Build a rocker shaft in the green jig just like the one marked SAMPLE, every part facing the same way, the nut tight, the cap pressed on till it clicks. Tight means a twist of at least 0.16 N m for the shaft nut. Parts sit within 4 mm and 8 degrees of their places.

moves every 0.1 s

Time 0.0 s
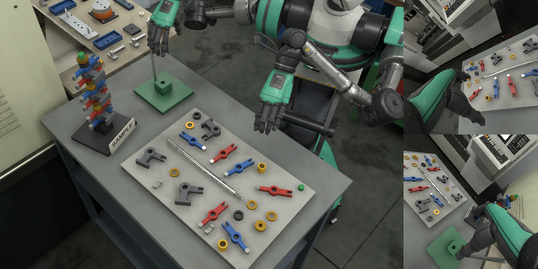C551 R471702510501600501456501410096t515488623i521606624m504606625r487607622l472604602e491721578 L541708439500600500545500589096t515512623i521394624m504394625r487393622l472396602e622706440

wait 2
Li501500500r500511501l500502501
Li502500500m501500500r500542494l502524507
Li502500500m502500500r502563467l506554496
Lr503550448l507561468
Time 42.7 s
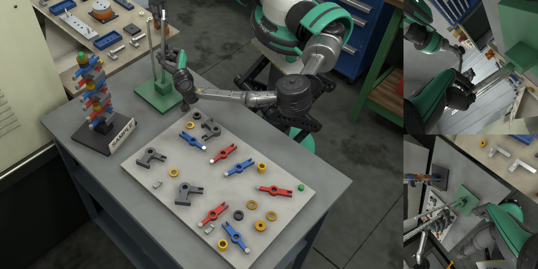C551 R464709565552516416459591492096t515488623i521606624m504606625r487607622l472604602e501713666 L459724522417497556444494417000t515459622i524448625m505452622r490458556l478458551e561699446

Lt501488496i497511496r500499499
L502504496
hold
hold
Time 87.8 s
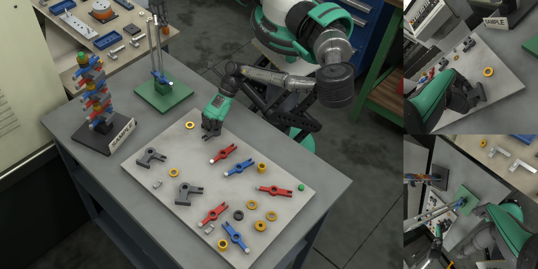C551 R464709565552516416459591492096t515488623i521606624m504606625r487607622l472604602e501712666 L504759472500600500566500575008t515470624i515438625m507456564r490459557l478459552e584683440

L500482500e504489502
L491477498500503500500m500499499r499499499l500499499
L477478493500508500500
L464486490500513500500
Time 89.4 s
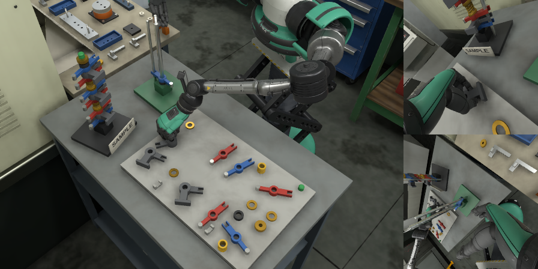C551 R464709565552516416459591492096t515488623i521606624m504606625r487607622l472604602e501712666 L468759461500600500591500541008t515470624i515438625m507455562r490458556l478458551e568684445

L500502500t502485496i503516495r500499500
Lt501495499i501505499r500499500
L501501500500501500500t500501500i500499500r500501500
Li500498500r500501500
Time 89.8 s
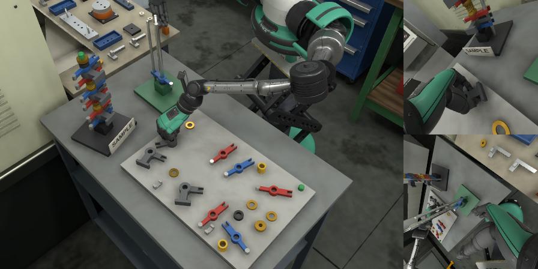C551 R464709565552516416459591492096t515488623i521606624m504606625r487607622l472604602e501712666 L468759461500600500592500540010t515471624i515437626m507455562r490457556l478458551e568684444

L500501500500500500500t500501500i500498500
Lt500502500i500498500
Lt500506500i500494500m500500502r500500501l500501501
Lt500512500i500489500m500501506r500502503
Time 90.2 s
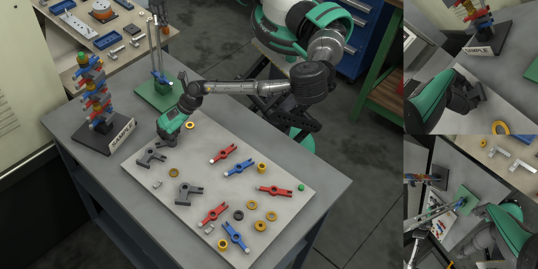C551 R464709565552516416459591492096t515488623i521606624m504606625r487607622l472604602e501712666 L468760461500600500592500540015t515474624i515434626m507455563r490458556l478458551e568684444

Lt500515500i500485500r500501506l501502505
Lt500517500i500483500m500500506l501501503
Lt500518500i500482499m499500506r500500503l501501506
Lt500515500i500484499r500500502
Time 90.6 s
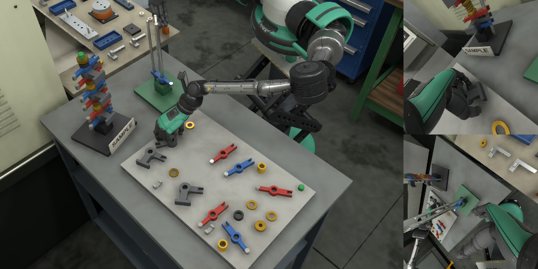C551 R464709565552516416459591492096t515488623i521606624m504606625r487607622l472604602e501712666 L468760461500600500592500540044t515494624i515413626m507456570r490459562l479460556e568684444

Li500490500m500501504r500500502l500501504
Lr500500502
Lr500500502
Lr500500502
hold
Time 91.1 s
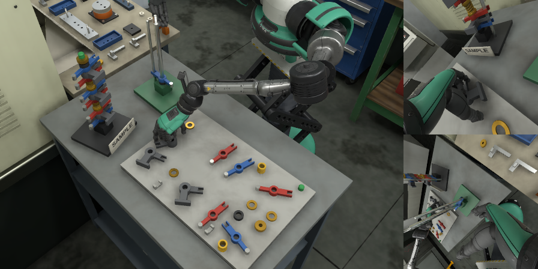C551 R464709565552516416459591492096t515488623i521606624m504606625r487607622l472604602e501712666 L468760461500600500592500540058t515503624i515403626m507457574r490460565l478461560e568684444

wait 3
L500498500
L500488500500499500500
L500478500500497501500
L501479501502487504500
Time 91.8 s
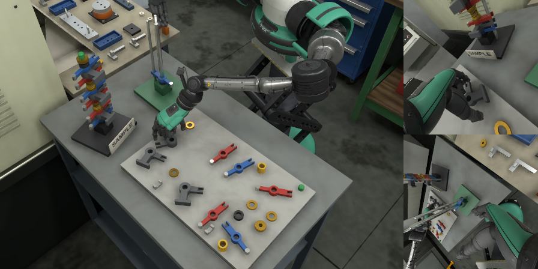C551 R464709565552516416459591492096t515488623i521606624m504606625r487607622l472604602e501712666 L468754461498600501590501544058t515503624i515403626m507457574r490460566l478461560e569683444

L502487501503477507500e500495501
L501492501504471510500e496495503
L501495502504470510500
L501497502504470510500
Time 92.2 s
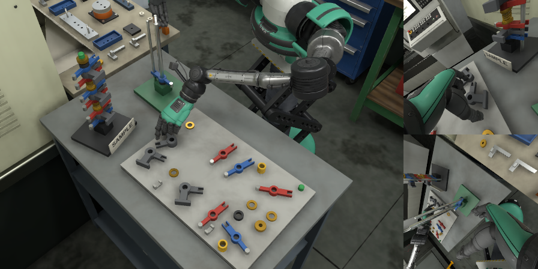C551 R464709565552516416459591492096t515488623i521606624m504606625r487607622l472604602e501713666 L468751462484599503564508576058t515503624i515403626m507457574r490460566l478461560e568681445

L501498502504470510500
L501497502504470510500e485502507
L501497502504470509500
L501497502504470509500
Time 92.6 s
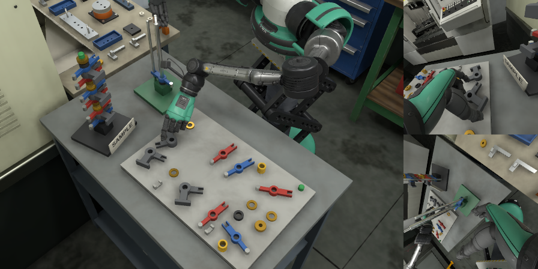C551 R464709565552516416459591492096t515488623i521606624m504606625r487607622l472604602e501712666 L468749462469595499525509596058t515503624i515403626m507457574r490460566l478461560e562682448

L501499503505470510500e482503510
L500498502504470510500
L500497502504470509500
L500497503504473508500
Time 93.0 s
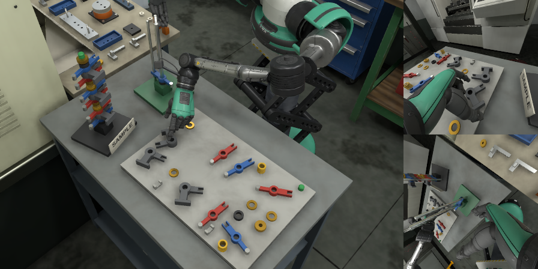C551 R464709565552516416459591492096t515488623i521606624m504606625r487607622l472604602e501713666 L468748463458590489481503598058t515503624i515403626m507457574r490460566l478461560e555685452

L500498502503478507500
L501499501501487504500
hold
hold
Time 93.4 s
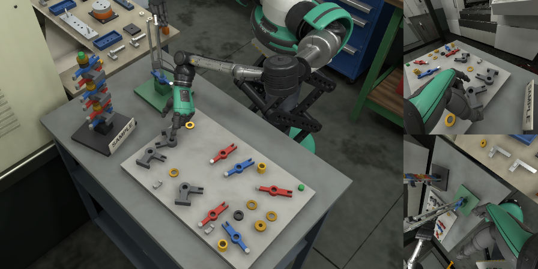C551 R464709565552516416459591492096t515488623i521606624m504606625r487607622l472604602e501713666 L468748463456588484466500594058t515503624i515403626m507457574r490460566l478461560e551687454

L500500500
hold
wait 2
L502508495500498500500
L503516491500496500500e499505500
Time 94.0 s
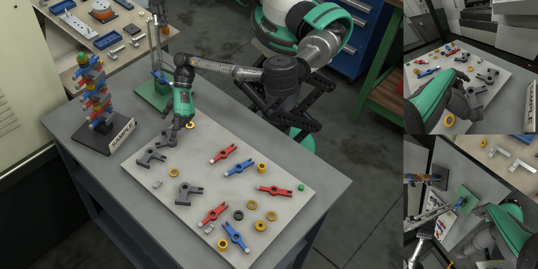C551 R464709565552516416459591492096t515488623i521606624m504606625r487607622l472604602e501713666 L468750462457588483464500593058t515503624i515403626m507457574r490460566l478461560e551687454

L503520492500496500500e499506500
L501519496500497501500
L501518498
L501515500
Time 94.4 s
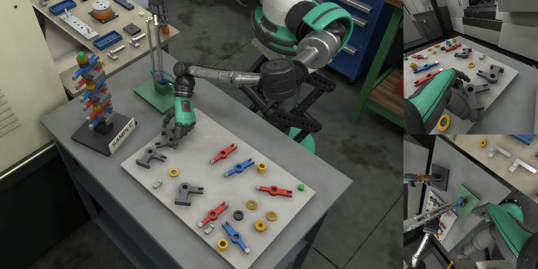C551 R464709565552516416459591492096t515488623i521606624m504606625r487607622l472604602e501713666 L468758460457588481461500592058t515503624i515403626m507457574r490460566l478461560e550691455

L501509500
hold
L500499500
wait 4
Lt500494500i500504500
hold
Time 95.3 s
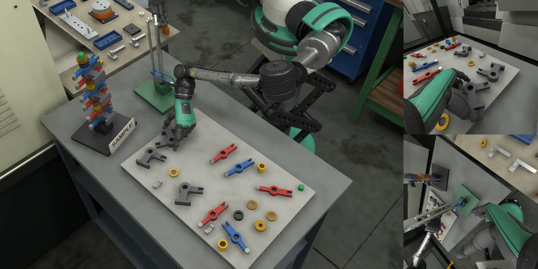C551 R464709565552516416459591492096t515488623i521606624m504606625r487607622l472604602e501713666 L469760460457588481461500592058t515503624i515404626m507457574r490460566l478461560e550692455

Lt500494500i500504500
Lt500494500i500504500
Lt500494500i500504500
Lt500498500i500504500
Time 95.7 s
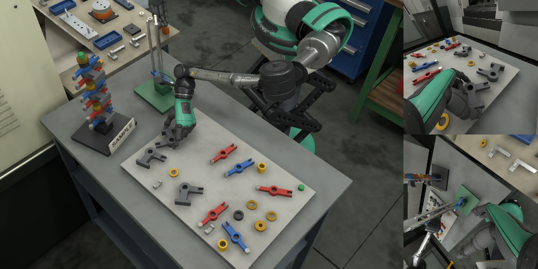C551 R464709565552516416459591492096t515488623i521606624m504606625r487607622l472604602e501713666 L469760460457588481461500592047t515495624i515410626m507457574r490460566l478461560e549692455

Lt500500501i500504500
Li500504500
Lt500495500i500502500
Lt500485499i500510500m500500498r500500498l501499498
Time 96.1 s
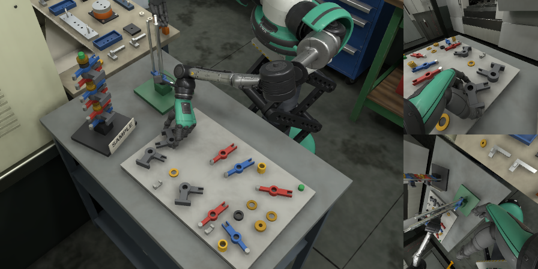C551 R464709565552516416459591492096t515488623i521606624m504606625r487607622l472604602e501712666 L469760460457588481461500592045t515495625i515413626m507457574r490460566l478461560e550692455

Lt501477498i501518499m500500497r500500497
Lt501476498i501521499m500500497l501499497
Lt502476498i502522498m500500497r500500497
Lm500500497r500500497l500500498
Li501522498m500500497l500500498
Lm500500497r500500497l500500498
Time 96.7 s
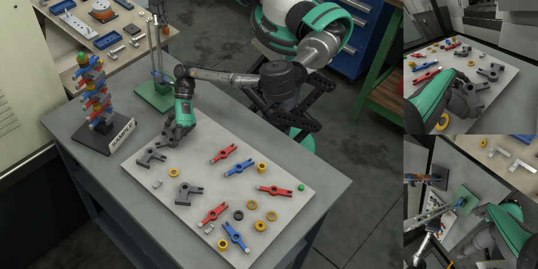C551 R464709565552516416459591492096t515488623i521606624m504606625r487607622l472604602e501713666 L468760460457588481461500592043t515493624i515414626m507457568r490460560l479460555e549692455

hold
Lm500500497r500499497l500499498
L500493500
L500481500m500500497r500499498l500499498
L501467503500502500500e507483497
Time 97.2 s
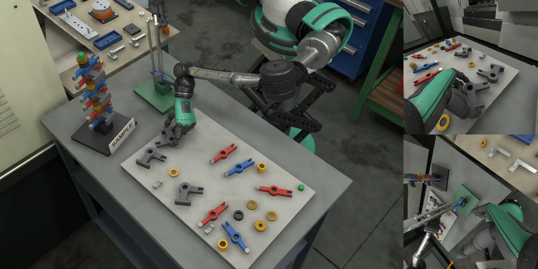C551 R464709564552516416459591492096t515488623i521606624m504606625r487607622l472604602e501713666 L468757460457588481461500592043t515493625i515414626m507457565r490459557l478459552e550691454

L504457508500506500500e511478495
L506452514500512500500m500499499r500499499l500499499e516475493
L507449520500517500500e520474492
L508448523500520500500e524475492
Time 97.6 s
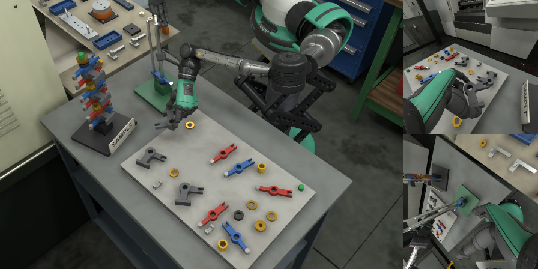C551 R464709565552516416459591492096t515488623i521606624m504606625r487607622l472604602e501713666 L470738466455588488476500597043t515493625i514414626m507456563r490458556l478458551e556681452

L509447525501521500500e524476493
L509448525501521500500
L508446525500521500500
L508447524500521500500
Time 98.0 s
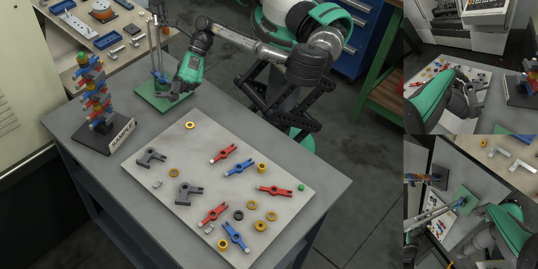C551 R464709565552516416459591492096t515488623i521606624m504606625r487607622l472604602e501713666 L474717477453588503506500600043t515493625i514414626m507456563r490458556l478458551e566672449

L509448524500521500500e520484498
L509448524500522500500e519483500
L508447525500522501500
L506447526501521501500
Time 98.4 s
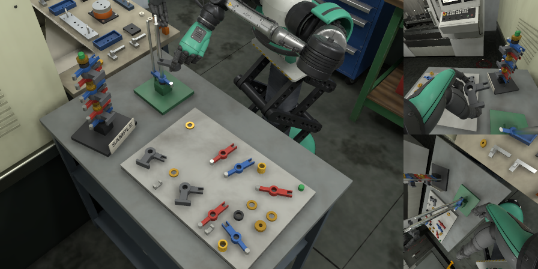C551 R464709565552516416459591492096t515488623i521606624m504606625r487607622l472604602e501713666 L477695488456588517537501593043t515493625i514414626m507456563r490458556l478458551e573666449

L504450527501520500500
L498455530500518500500
L489464535500516500500e486485515
L480476538500512500500e478485520
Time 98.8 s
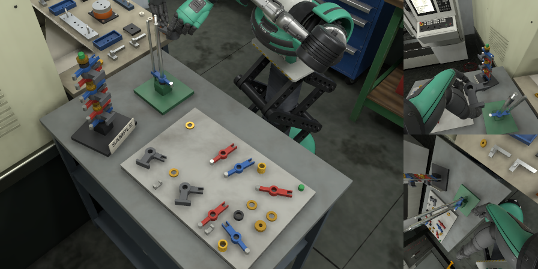C551 R464709564552516416459591492096t515488623i521606624m504606625r487607622l472604602e501713666 L477677501462588528560500580043t515493625i514414626m507456563r490458556l478458551e571661453

L473488538500507501500t501476497m500499500r499499500e471488524
L472497534e471493523
L475501528e475495522
L484502518e484497515
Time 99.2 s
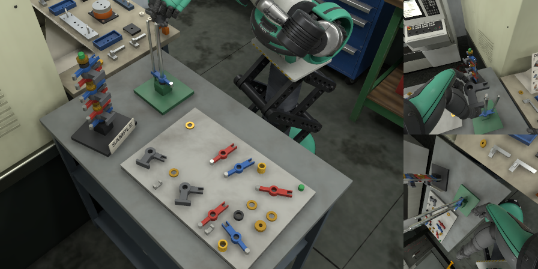C551 R464709565552516416459591492096t515488623i521606624m504606625r487607622l472604602e501713666 L466675515464588530565500576043t514492624i514414626m507455563r490457556l478458551e559657463

L493501508
hold
hold
hold
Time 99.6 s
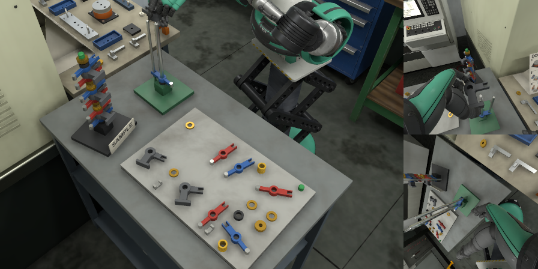C551 R464709565552516416459591492096t515488623i521606624m504606625r487607622l472604602e501713666 L464675517464588530564501576043t514492624i514414626m507455563r490457556l478458551e557657464

hold
hold
L501498500
hold
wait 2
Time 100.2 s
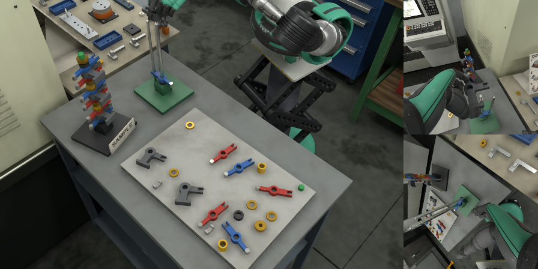C551 R464709565552516416459591492096t515488623i521606624m504606625r487607622l472604602e501713666 L464675517464588530565501576043t514492624i514414626m507455563r490457556l478458551e557657464

L500498508
L498498515501500501500
L498498519
L498500517501500502500
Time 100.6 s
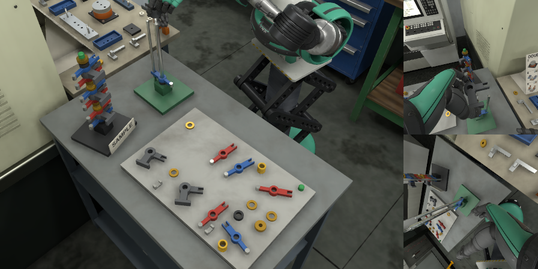C551 R464709565552516416459591492096t515488623i521606624m504606625r487607622l472604602e501713666 L463675522463588531565500576043t514492624i514414626m507455563r490457556l478458551e555656467

L499503511
L500508504
L501512500
L501514499
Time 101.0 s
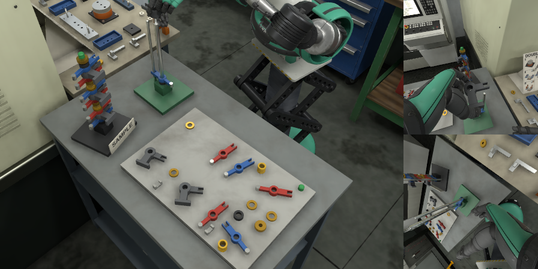C551 R464709565552516416459591492096t515488623i521606624m504606625r487607622l472604602e501713666 L463678525462587531565501576043t514492624i514414626m507455563r490457556l478458551e554657467

L501515500e501502497
L501516500
L502514499
L502512499
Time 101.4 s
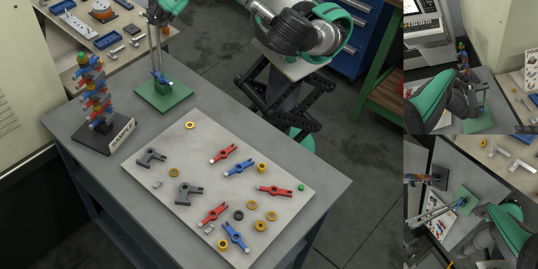C551 R464709565552516416459591492096t515488623i521606624m504606625r487607622l472604602e501713666 L463685525462587531565501576043t514492624i514414626m507455563r490457556l478458551e554659466

L502507499
hold
hold
hold
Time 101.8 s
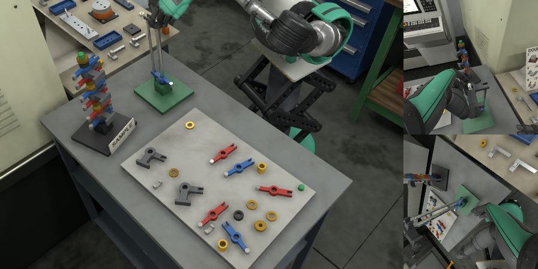C551 R464709565552516416459591492096t515488623i521606624m504606625r487607622l472604602e501713666 L463687525462587531565501576043t514492624i514414626m507455563r490457556l478458551e554659465

hold
hold
hold
L500501500500498500500
L500506500500496500500t503477498
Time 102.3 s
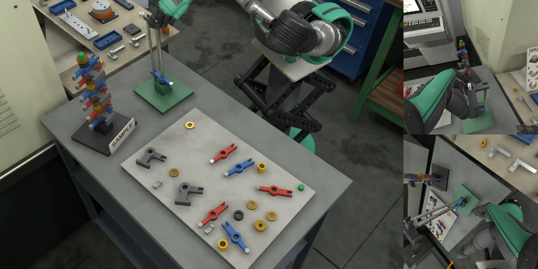C551 R464709565552516416459591492096t515488623i521606624m504606625r487607622l472604602e501713666 L463688525461587531563501578043t514492624i514414626m507455563r490457556l478458551e554659465

L500516501
L501526501
L501536500e497510495
L501543499e496512495
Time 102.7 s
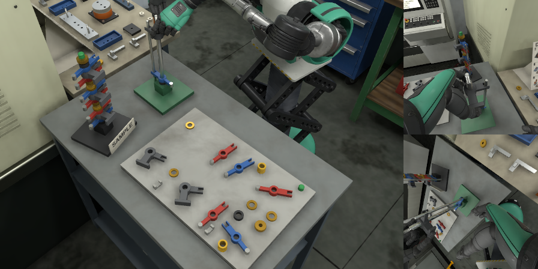C551 R464709565552516416459591492096t515488623i521606624m504606625r487607622l472604602e501713666 L463698525461587530562501579043t514493624i514414626m507455563r490457556l478458551e552662464

L500545500e494515495
L500545501500501500500e492516497
L501545501e493515497
L501545501
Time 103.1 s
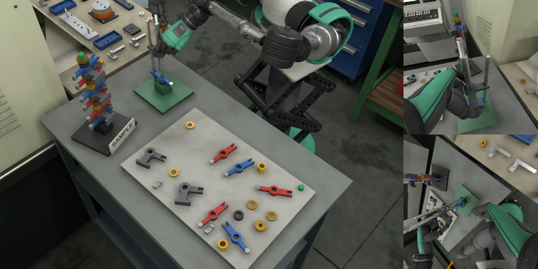C551 R464709565552516416459591492096t515488623i521606624m504606625r487607622l472604602e501713666 L462720525461587530563501578043t514493624i515414626m507455563r490457556l478458551e549669463

L501545500
L501544500
L501538500e492515501
L501529501e494509503
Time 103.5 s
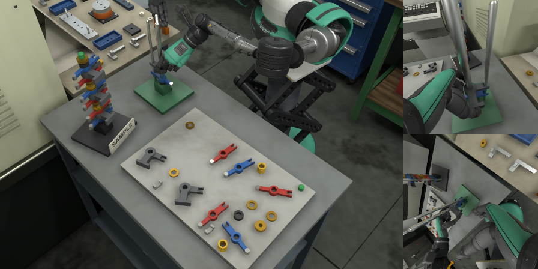C551 R464709565552516416459591492096t515488623i521606624m504606625r487607622l472604602e501713666 L462738525461587530563501578043t514493624i514414626m507455563r490457556l478458551e546677462

L501519501500501500500
L502513500
L502506500
hold
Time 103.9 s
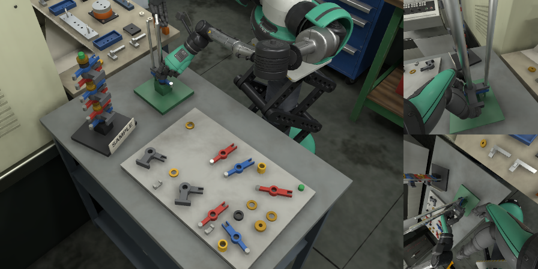C551 R464709565552516416459591492096t515488623i521606624m504606625r487607622l472604602e501713666 L462743525461587531563501578043t514492624i515413626m507455563r490457556l478458551e544679462

hold
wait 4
L501499501t501489500i501512500
Lt500501500i500501500
Li500499500
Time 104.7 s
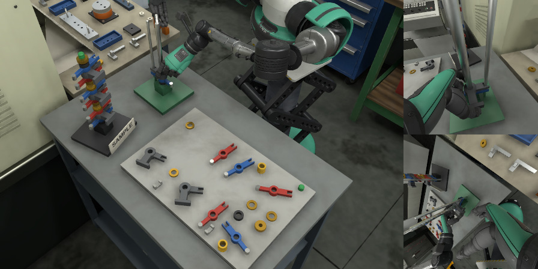C551 R464709565552516416459591492096t515488623i521606624m504606625r487607622l472604602e501713666 L462743525461587530563501578044t514493625i515412626m507455563r490457556l478458551e544679463

Lt500502500i500499500
Lt500502500i500499500
Lt500503500i500499500
Lt500506500i500495500m500501504r500502503l501502502
Lt501506500i501494500m500500506r500503504l500501503
